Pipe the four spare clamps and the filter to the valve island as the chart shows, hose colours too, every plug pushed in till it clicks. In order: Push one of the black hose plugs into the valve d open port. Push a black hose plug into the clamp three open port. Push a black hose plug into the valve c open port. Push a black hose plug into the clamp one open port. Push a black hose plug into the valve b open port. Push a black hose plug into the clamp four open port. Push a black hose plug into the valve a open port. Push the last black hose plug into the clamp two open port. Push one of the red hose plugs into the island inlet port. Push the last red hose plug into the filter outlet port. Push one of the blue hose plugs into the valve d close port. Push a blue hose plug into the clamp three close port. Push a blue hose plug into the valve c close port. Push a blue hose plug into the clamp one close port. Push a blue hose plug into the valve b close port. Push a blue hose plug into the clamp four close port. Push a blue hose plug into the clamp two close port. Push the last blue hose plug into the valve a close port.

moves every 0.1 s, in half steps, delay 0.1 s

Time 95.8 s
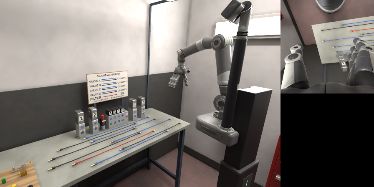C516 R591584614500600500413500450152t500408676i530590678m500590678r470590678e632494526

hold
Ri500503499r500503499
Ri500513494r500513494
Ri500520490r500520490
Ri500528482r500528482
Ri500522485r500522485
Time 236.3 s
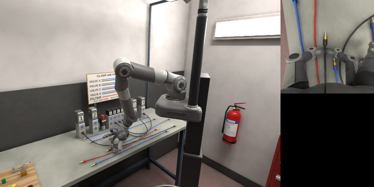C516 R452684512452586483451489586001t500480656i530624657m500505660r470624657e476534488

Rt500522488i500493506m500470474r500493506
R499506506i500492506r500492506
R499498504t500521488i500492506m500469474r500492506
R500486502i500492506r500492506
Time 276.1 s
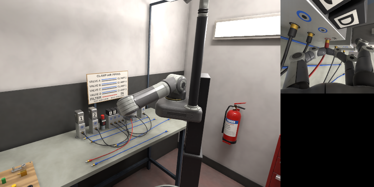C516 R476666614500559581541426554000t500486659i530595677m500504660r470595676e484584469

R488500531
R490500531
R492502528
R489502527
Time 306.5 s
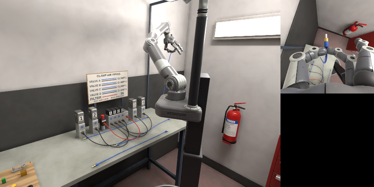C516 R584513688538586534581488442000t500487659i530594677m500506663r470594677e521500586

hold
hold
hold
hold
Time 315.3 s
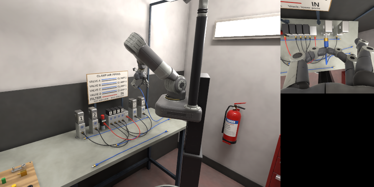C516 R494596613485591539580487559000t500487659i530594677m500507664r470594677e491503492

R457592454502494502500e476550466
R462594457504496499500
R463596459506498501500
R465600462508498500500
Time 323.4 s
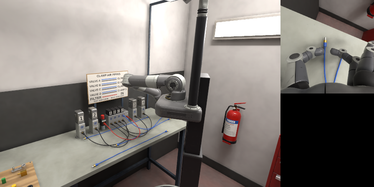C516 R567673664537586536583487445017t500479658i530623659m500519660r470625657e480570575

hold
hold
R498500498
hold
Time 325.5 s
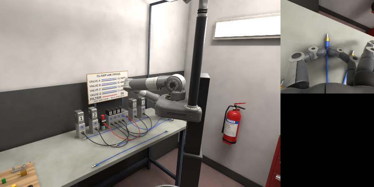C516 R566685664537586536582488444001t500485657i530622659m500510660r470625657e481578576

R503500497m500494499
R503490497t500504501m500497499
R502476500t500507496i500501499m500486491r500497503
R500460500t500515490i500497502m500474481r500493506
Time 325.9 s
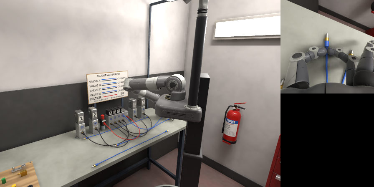C516 R567683663537586536582488444000t500487658i530622659m500509662r470625657e481576576

R500454500i500492506m500475482r500493506
R500456500t500511493i500490507m500481487r500492506
R500468500t500510493i500494505m500482488r500492506e495482495
R500486500i500498501r500492506
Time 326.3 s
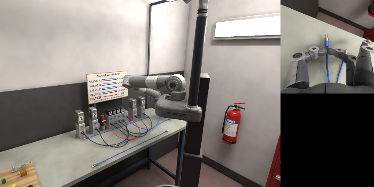C516 R567674663537586536582488445000t500487658i530609670m500508661r470617664e479570575

Ri500501499r500492505
R500500500r500492505
Ri500496502r500492505
Ri500495503r500492505
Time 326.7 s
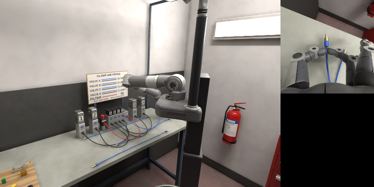C516 R567673663537586536582488445000t500487658i530608670m500508661r470607670e479570575

Ri500494503r500492504
R493488495500496500500i500495503r500495502
R481464488500490498500i500496502r500497501
R468442474499482496500i500496502r500496502
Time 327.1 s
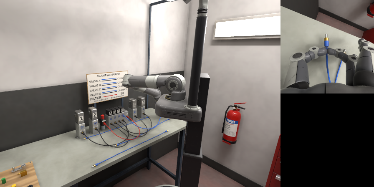C516 R566671663536586537584488447000t500487658i530602674m500508661r470598675e478567572

R455428463501472494500
R443432455500464492500t500512492i500497501m500478485
R432448449500460492500t500515491m500475483e462486400
R425470444502456491500t500516489i500497501m500473480
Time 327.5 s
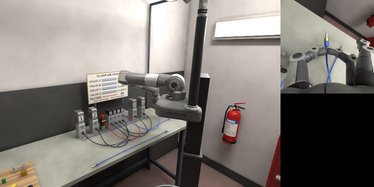C516 R554656654531584545593483467000t500487658i530598675m500508661r470595676e469560554

R422488443504454491500t500519487m500470476
R424496442504452491500t500521485i500498501m500467473
R424502442504452491500t500522484m500466471
R422502443505452493500
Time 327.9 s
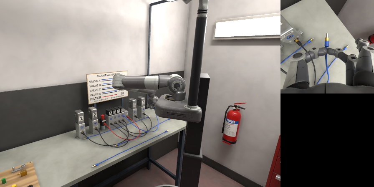C516 R537653642518580556597476502000t500487658i530595676m500508661r470595677e465569526

R422502443505454493500
R422504443505454495500
R423504445505452495500
R423510453507454496500
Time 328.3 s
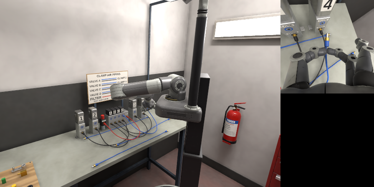C516 R519653629501577563589470535000t500487658i530595676m500508661r470595677e469579500

R425524465508460498500
R439532484506470499500
R462534504502486500500
R480526512500496502500
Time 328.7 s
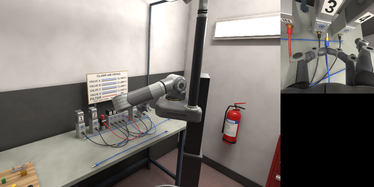C516 R504658623486574566576465556000t500487658i530595676m500508661r470595677e475590489

R493514508t500520485i500499500m500467473r500499500
Rt500519487m500470476
Rt500516490i500495502m500474481r500496501
Rt500512492i500495502m500479485r500495502
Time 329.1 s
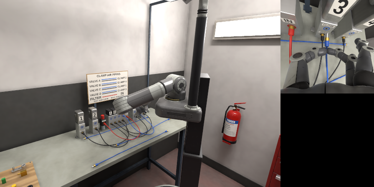C516 R502661624485574566575466556000t500487658i530593677m500508662r470594677e475591489

Rt500511493i500497501m500481487r500497501
Ri500501500r500501500
Ri500503499r500503499
Ri500504499
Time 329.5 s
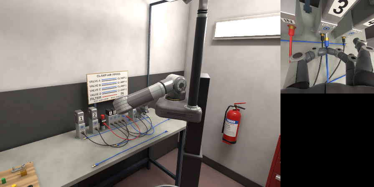C516 R502661624484574566575466556000t500487659i530591678m500508662r470591678e475591489

R498500502497502497500i500502499r500502499
R495500505494502493500r500502499
R493500508492502490500t500512492i500501499m500479485
R493500508491504488500t500511493m500480487
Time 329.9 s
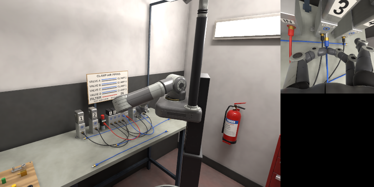C516 R501661625488576563575465556000t500487659i530593677m500508662r470594677e472586492

R493498508491504488500t500512492m500479485
R493498508494504489500
R495498507496504493500m500479486
R498498502497502497500t500511493m500481487
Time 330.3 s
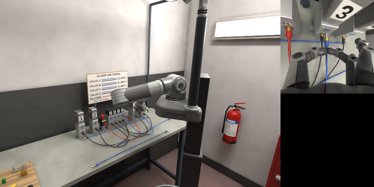C516 R500661627496580559573462556000t500487659i530594676m500508662r470594677e469578497

hold
hold
hold
R495502507
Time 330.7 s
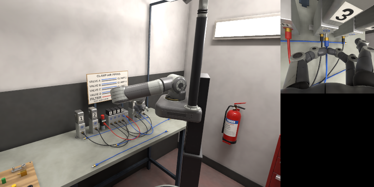C516 R500661627497581559573462556000t500487659i530594676m500508662r470594677e469577497

R492504512502498502500
R490502512502500502500
R490500512502502502500
R490500512500506500500
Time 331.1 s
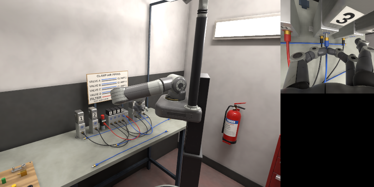C516 R498661629497580560574462556000t500487659i530594676m500508662r470594677e469578498

R487500515500506500500t500512492m500479485
R484498520500504502500t500514491m500476483
R486498521500504502500t500516489m500473480
R482498522t500518488m500470477
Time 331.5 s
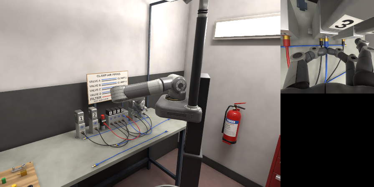C516 R498661630499580559575462553000t500487658i530594676m500508662r470594677e468576501

R480500523t500520486m500468474
R480500521t500522485m500465471
R481500518
R490502510
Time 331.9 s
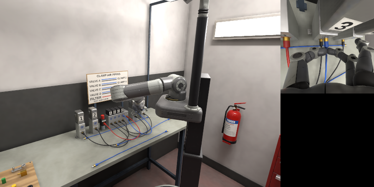C516 R496661631499580559576462553000t500487658i530594676m500508661r470594677e468575501

R495500505
R500502500
R505502497
R505500497
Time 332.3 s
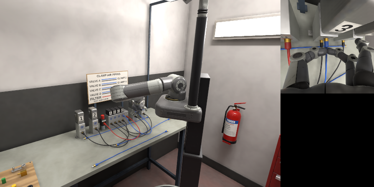C516 R497661631499580560576462553000t500487658i530594676m500508661r470594677e468576500

Rt500522484
Rt500520486m500468474
Rt500522484m500465471
Rm500466471
Rt500516489i500508496m500475480r500508496
Rt500503495i500517491m500495492r500517491
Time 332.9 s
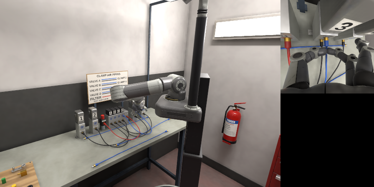C516 R497661631499580560576462553000t500487659i530594676m500507662r470594676e468575500

Rt500493499i500525484m500510498r500527483
Rt500492499i500517489m500512498r500522485
Rt500491501i500514490m500513500r500515488
Rt500495501m500506501r500507494
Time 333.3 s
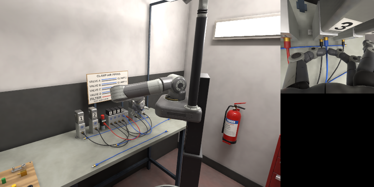C516 R497661631499580560576462552011t500482657i530617663m500516659r470620661e468576500

Ri500506495
hold
Rm500499500
Rt500501500
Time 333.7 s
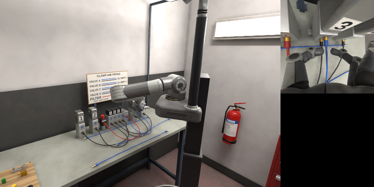C516 R497661631499580560576462553018t500478658i530624657m500520660r470625657e468576500

hold
R500498498
R502488489
R510476481498502498500
R534468476489512498500
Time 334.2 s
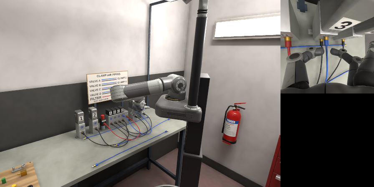C516 R498660629499580559576462552017t500479658i530625657m500519660r470625657e468572498

R561466477482522500500
R589470485473532500500e485400583
R605478494465540499500e487400619
R595486506465548499500e499416637
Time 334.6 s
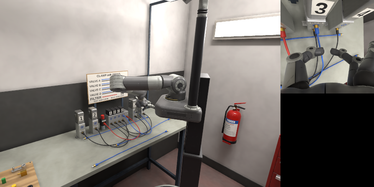C516 R513653624509589545585469542017t500479658i530625657m500519660r470625657e465552515

R576494523467552501500e506446636
R557500535472554502500e511480627
R544504542476556501500e515504617
R538506545476554501500e523512620
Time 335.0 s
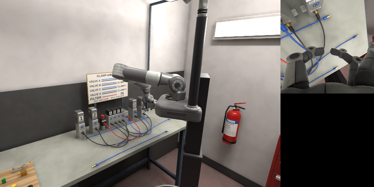C516 R529652629520596518597478512017t500479658i530625657m500519660r470625657e468546542

R536506545477554505500e532516622
R536506545479554508500
R534508546482552510500
R534508546482552512500
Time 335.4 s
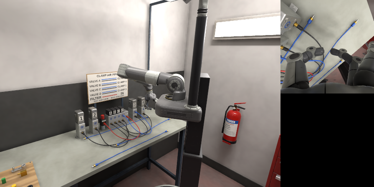C516 R537654638518598493595481474017t500479658i530625657m500519660r470625657e476549569

R534508544483552514500
R532510544485552515500
R524514544485552517500
R503532544488550519500
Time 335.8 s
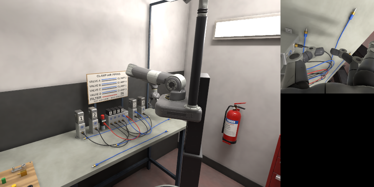C516 R543656648502597476578484440017t500479658i530625657m500519660r470625657e493551592

R481550545490548519500
R459562539492542518500e546552541
R449564531495534515500e528554525
R455554520498524511500
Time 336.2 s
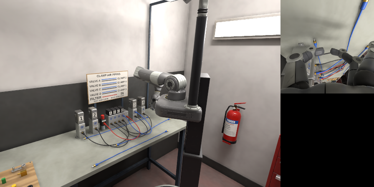C516 R537667657480593470555486418017t500479658i530625657m500519660r470625657e504562602

R468536513500516508500
R481518508
hold
hold
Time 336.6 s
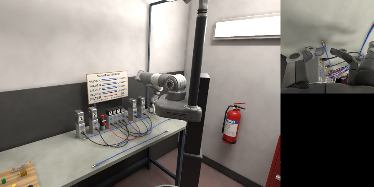C516 R531674660472592472547487413017t500479658i530625657m500519660r470625657e506566603

hold
R490520500t500498500m500501500
R480538500
R480544500
